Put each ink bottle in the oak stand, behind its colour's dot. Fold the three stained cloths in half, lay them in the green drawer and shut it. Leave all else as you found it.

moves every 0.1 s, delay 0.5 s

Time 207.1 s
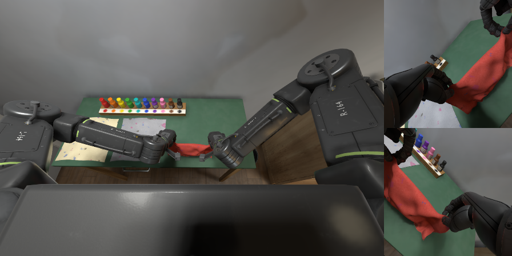C562 R522648310500600500490500600000t514537602i519550605m505548604r491536547l482535543e578557313 L478648313500600500478500402000t514464602i520452605m505453604r492464547l482465543e402576297 E500562

R501516513e512520489 L500516512
R500516513e509521489 L500516512
R501516513e508520489 L500515512
R500515512e506519490 L500515511
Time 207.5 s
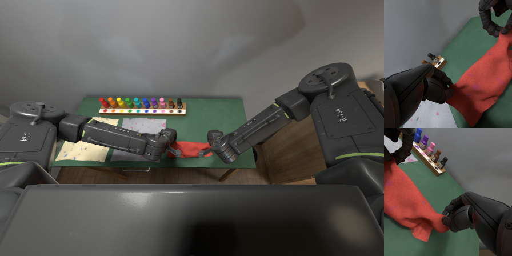C562 R522653315500600500490500600000t514537602i519550605m505548604r491536547l482535543e582564310 L478653317500600500478500402000t514464602i520452605m505453604r492464547l482465543e403577298 E500562

R501514511e505516491 L500514510
R501512510e503513493 L500512509
R501510509e502511494 L500510508
R500510508e500511495 L499510508
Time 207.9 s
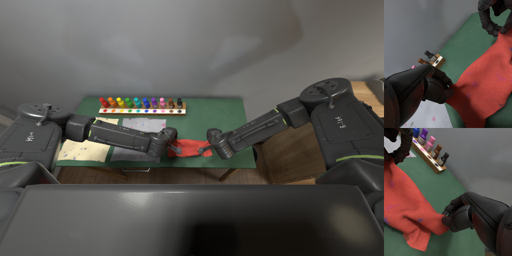C562 R523659320500600500490501600000t514537602i519550605m505548604r491536547l482535543e586571306 L478659322500600500478500402000t514464602i520452605m505453604r492464547l482465543e406579298 E500562

R500510508 L500510508
R500510508 L500509508
R500509508 L500509508
R500508507 L499508507
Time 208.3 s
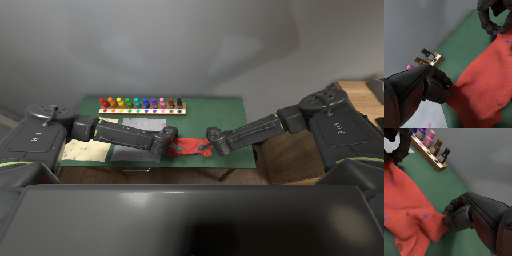C562 R523664324500600500490500600000t514537602i519550605m505548604r491536547l482535543e587576303 L478664325500600500478500402000t514464602i520452605m505453604r492464547l482465543e407581299 E500562

L500505504
hold
hold
hold
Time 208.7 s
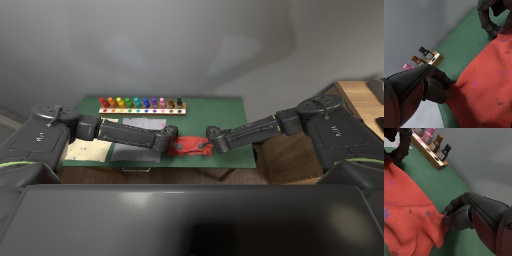C562 R523668328500600500490500600000t514537602i519550605m505548604r491536547l482535543e586579302 L478667329500600500478500402000t514464602i520452605m505453604r492464547l482465543e409582299 E500562

R501498503 L500498503
R501497508 L499496507
R501495512 L499495511
R501495513 L499495513e504493506
R501496513 L500496513
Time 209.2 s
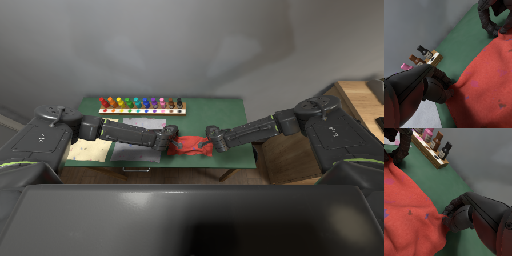C562 R523669329500600500490500600000t514537602i519550605m505548604r491536547l482535543e586579302 L478669330500600500478500402000t514464602i520452605m505453604r492464547l482465543e410583299 E500562

R500497512 L500497513
R500499511 L500499511
R500500511 L499501511
R500502511 L499502511
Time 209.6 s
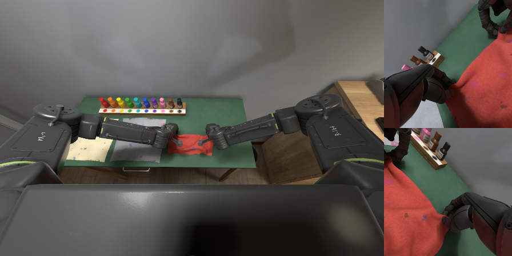C562 R523668332500600500490500600000t514537602i519550605m505548604r491536547l482535543e586578303 L478668333500600500478500402000t514464602i520452605m505453604r492464547l482465543e410581300 E500562

R501503511 L499503511
R501504509e495499503 L500503510
R500503508 L500503508
R500502505
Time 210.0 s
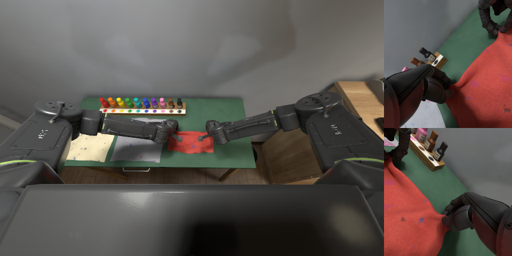C562 R523668337500600500490500600000t514537602i519550605m505548604r491536547l482535543e585577304 L478668338501600500478500402000t514464602i520452605m505453604r492464547l482465543e411580301 E500562

L500500502
hold
hold
hold
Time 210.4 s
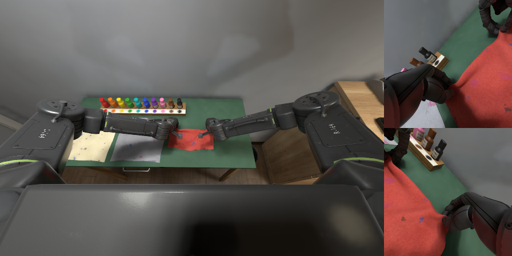C562 R523669341500600500490500600000t514537602i519550605m505548604r491536547l482535543e583577304 L477669341500600500478500402000t514464602i520452605m505453604r492464547l482465543e413580302 E500562

R500499500
L500499500
R500499501t500505498i500494498m500496498r500500501l500500501 L500499501t500494498i499506498m500504498r500500501l500500501
Rt499496501i500499500m501501500r500498505l500499503 Lt499503501i499500500m500499500r500501503l501501505
R501499501t498490502i501503500m501504501l501498506 L500499501t499510502i500496501m501495501r500502507l500501504
R500499501t498489503i500504501m501505501r500499506l500499504 L500499501t499510502r500501505l500501505
R500499501t499490502i500506501m500506501 L500499501t499510501i501494500m500494500
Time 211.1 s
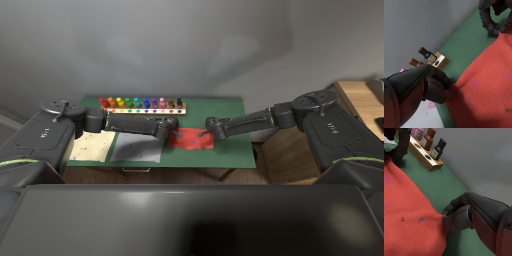C562 R523669341500600500490500600000t514537602i519549605m505548604r491536547l482535543e583577305 L478669342501600500478500402000t514464602i520452605m505453604r492464547l482465543e413580302 E500562

R500499501t500495501r500500503l500500501 L500499501t500504501i500498500m500498500r500500502l501501502
Rt500495500i500504500m500504500l500500501 Lt500505500i500495500m500495500l500500501
R500498500t500499500i500501500m500501500l500500501 L500499501t500502500i500498500m500497500r500500502l500500501
R500499501t500495500i500504500m500504500l500500501 Lt500505500i500495500m500495500
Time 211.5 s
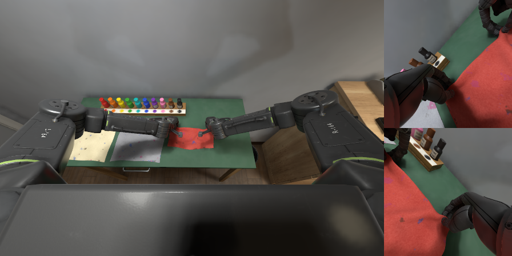C562 R524669342500600500490500600007t513531603i520550605m505550605r492534552l482533547e583577305 L477669343500600500478500402007t513469604i519450605m505450605r492466552l482466547e413580302 E500562

R500497501t500498500i500502500m500502500 L500497501t500502500i500498500m500498500r500500501
R500492500t500496500i500504500m500504500l501500501 L500491500t500504500i500496500m500497500
R500484499t500499500i500502500m500502500 L500484499t500502500i500498500e497489504
R501478500t500497500i500503500m500503500 L500478500t500503500i500497500m500497500e496485505
